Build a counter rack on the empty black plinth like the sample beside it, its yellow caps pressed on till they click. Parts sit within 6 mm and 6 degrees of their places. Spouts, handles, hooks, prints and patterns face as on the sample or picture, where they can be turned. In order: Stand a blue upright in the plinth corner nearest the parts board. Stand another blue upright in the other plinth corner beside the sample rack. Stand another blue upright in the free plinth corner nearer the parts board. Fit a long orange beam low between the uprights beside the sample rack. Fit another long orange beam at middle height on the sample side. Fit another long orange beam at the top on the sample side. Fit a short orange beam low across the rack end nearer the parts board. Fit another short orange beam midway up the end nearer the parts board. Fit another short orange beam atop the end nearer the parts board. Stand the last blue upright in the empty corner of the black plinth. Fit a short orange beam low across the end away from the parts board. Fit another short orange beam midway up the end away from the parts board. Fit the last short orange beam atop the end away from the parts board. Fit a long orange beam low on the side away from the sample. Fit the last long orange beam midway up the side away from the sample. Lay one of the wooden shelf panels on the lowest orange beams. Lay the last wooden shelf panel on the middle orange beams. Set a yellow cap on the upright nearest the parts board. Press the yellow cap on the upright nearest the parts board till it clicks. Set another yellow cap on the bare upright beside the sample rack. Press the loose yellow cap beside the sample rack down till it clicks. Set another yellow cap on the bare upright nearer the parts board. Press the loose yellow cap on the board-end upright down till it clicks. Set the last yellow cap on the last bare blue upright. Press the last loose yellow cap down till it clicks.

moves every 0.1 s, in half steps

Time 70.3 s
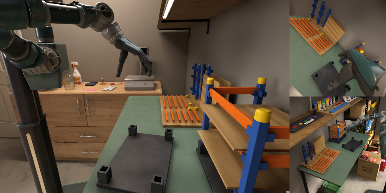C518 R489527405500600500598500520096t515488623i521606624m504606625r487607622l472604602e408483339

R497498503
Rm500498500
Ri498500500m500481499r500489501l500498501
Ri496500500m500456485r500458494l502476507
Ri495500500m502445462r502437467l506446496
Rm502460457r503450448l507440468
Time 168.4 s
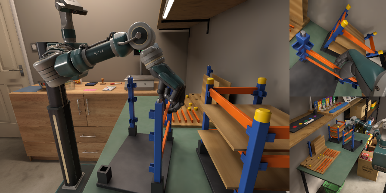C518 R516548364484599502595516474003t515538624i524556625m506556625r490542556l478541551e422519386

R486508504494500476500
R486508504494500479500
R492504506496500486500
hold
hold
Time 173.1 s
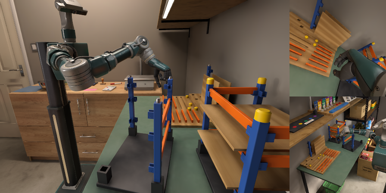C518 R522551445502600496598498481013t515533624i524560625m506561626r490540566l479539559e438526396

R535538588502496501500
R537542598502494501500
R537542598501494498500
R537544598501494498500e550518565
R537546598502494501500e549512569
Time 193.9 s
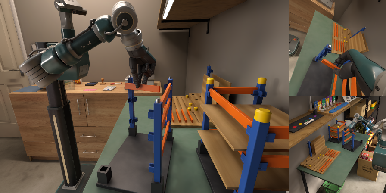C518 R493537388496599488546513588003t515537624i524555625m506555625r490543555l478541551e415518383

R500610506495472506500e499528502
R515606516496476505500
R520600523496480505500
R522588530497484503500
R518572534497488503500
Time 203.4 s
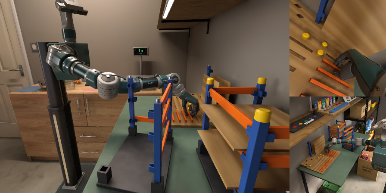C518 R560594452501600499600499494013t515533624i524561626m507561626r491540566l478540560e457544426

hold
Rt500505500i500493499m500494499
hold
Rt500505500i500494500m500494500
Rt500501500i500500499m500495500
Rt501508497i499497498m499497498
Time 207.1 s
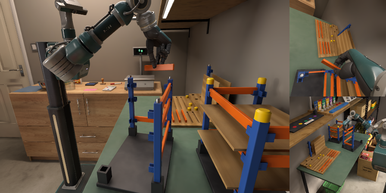C518 R508520402499599485567511573003t514538624i523555625m506556625r489542556l478542551e430514390

R418512429497466503500
R431532440499466504500
R452548458499466507500
R479564479498464509500
R503580500498464511500m499490495r500501500
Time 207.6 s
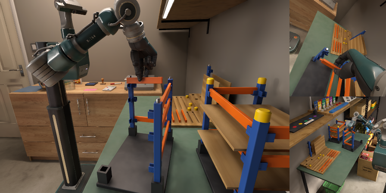C518 R496531390499599484541515590003t514538624i523555625m506556625r489542556l478542551e419517385

R514582517499468513500e524520513
R518570531499476510500
R514546533499486504500
R508526531500494503500
R501510520
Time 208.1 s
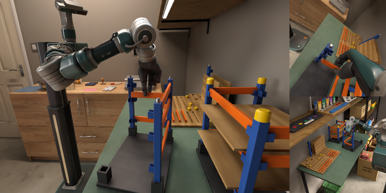C518 R500545396495599484525517595003t514538624i523555625m506556625r490543556l478542551e424522387

R499500510500500500500
R499498504
hold
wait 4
R498498506503500500500
R499500513504502501500
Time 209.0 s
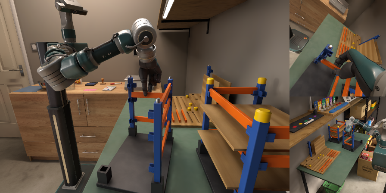C518 R500545397495599485526516595003t514538624i523555625m506556625r490543556l478542551e425522388

R503504521506502502500
R503506527504502501500
R502508523503500500500
R500508516
R501508514
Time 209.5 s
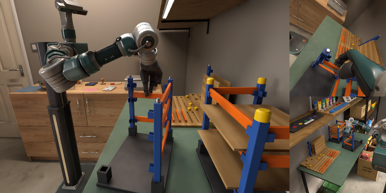C518 R501547402494599488526513596003t514538624i523555625m506556625r490543556l478542551e425524388

R501506514503500500500
R499506507510500498500t501518494
R497506497518500494500
R494510492524500494500
R494510492522500493500
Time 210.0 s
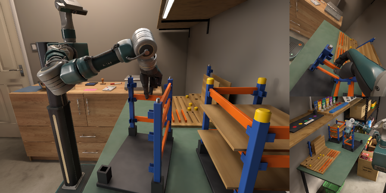C518 R501549402497600499527502596003t514537624i523555625m506555625r490543556l478542551e424526388

R497506497514500496500
hold
hold
hold
hold
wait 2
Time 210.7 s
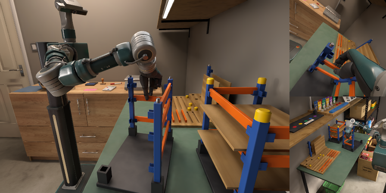C518 R501550402499600505527495596003t514537624i523555625m506555625r490543556l478542551e423527387

Rt501509497i499495499m500495498
Rt500499500i500499500m500499500
Ri500501500m500501500
Rt500499500i500502500m500502500
Rt500499500i500503500m500503500
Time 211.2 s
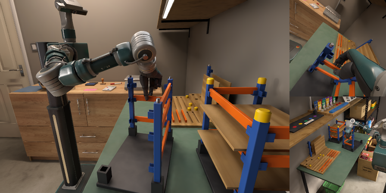C518 R501550402499600505527495596007t514535625i523557625m506557625r490543556l478542551e423527387

Rt500498500i500503500m500503500
Rt500497500
Ri500502500r500500503l500500502
Rt501499500m500501500r500500504l501498505
Rr500499504l500499503
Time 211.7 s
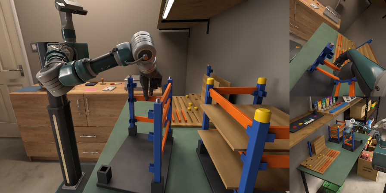C518 R501550402499600505527495596013t514532625i523560625m506560625r490543559l478540555e423527387

Rr500498506l501497504
Rr500498504l501499504
Rr500498503l501499503
Rr500500502
Rr500500502l500500501
R496492502t500501500
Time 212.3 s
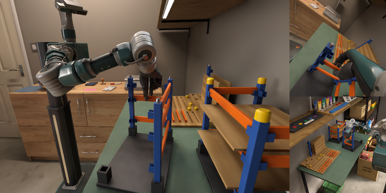C518 R501550402499600505527495596013t515532625i523560625m506560625r490540565l478539559e423527387

R496482502
R495470496
R495460488
R491460477
R489472470500502500500
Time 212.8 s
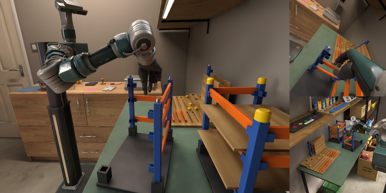C518 R500542398499600505527495596012t515533625i523560625m506560625r490540566l478539559e424524388

R491482479498506499500
R500484506498512499500
R510482540498520499500e488498495
R522480572497530497500e488500495
R530486590498536496500e493502496
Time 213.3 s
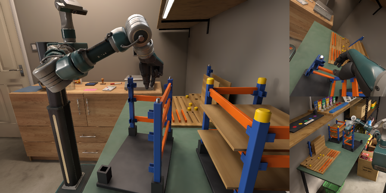C518 R503538405501600503543496590012t515533625i523560625m506560625r490540566l478539559e422523386

R537500598498538496500
R541516596498540496500
R543530593497540495500
R543542591495540496500
R543548588495540496500
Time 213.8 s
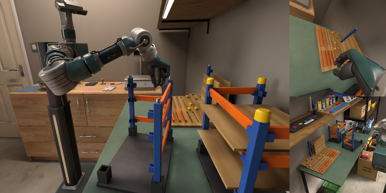C518 R515545428504600499572498570012t515533625i523560625m506560625r490540566l478539559e425526388

R543550588495540496500
R544550586497542495500
R545552582495542496500
R546552575497540497500
R551554563498540499500
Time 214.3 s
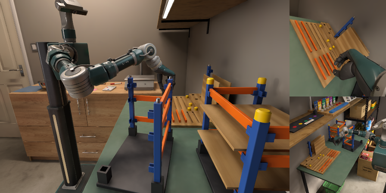C518 R528559448505600493592498540012t515533625i523560625m506560625r490540566l478539559e436532397

R556556549500540500500e552520550
R561556534502538501500
R565554517504536501500
R565560504507534501500
R565564495507534501500
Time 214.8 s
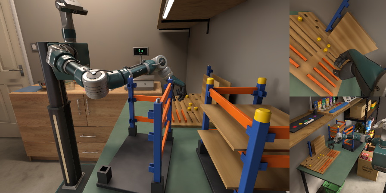C518 R544574454501600496600500508012t515533625i523560625m506560625r490540566l478539559e448538410

R555564495507528501500
R541562496506522500500
R524552497503514500500
R510536498
R501520498
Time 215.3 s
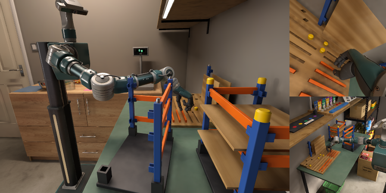C518 R552588453500600499600500494012t515533625i523560625m506560625r490540566l478539559e453543419

hold
hold
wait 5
R499504502
R500512503500500497500
R499522504
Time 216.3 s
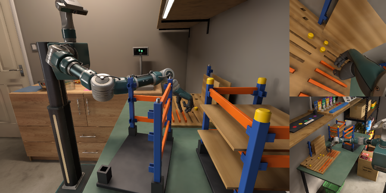C518 R553590452500600499600500494012t515533625i523560625m506560625r490540566l478539559e452544419

R497526503
R496522502
R497514503
R497506503
hold
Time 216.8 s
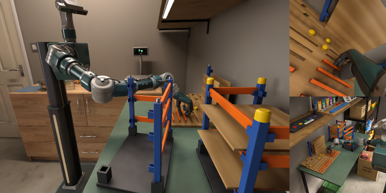C518 R553594453501600499600499494012t515533625i523560625m506560625r490540566l478539559e452547420

R499500502
Rt500506500i500495500m500495500
hold
Rt500507500i500495500m500495500
Rt500503499m500499500
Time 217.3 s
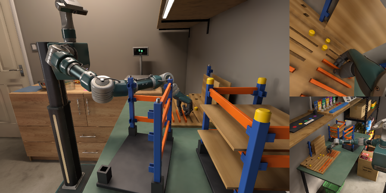C518 R553594453501600499600499494005t515536626i524556626m506556626r490540566l478539559e452547420

Rt501510496i499496498m500497498r500500499l501500499
Rt502518493i499493497m500493496r500500497l501500497
Rt503523491i498490496m500491495
Rt502521492r500500497l501500497
Rr500500497l501501497
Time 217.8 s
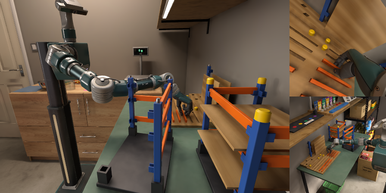C518 R553594453501600499600499494003t515538624i524556625m507556625r490540562l479539556e452547420

hold
Rr500500497l500500498
Rl500500498
Rr500501497l500500498
R499492502
R499482502
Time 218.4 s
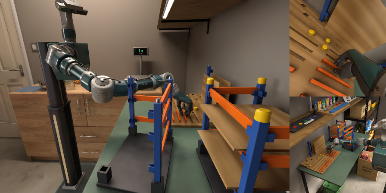C518 R553594452501600499600499494003t515538624i524556625m507556625r490541558l479540552e452547420

R496462502t503520492r500501499l500501499e504480490
R490440502498498499500
R479424500497492497500
R460416497494486495500r499501499l500501499
R443414493490480494500
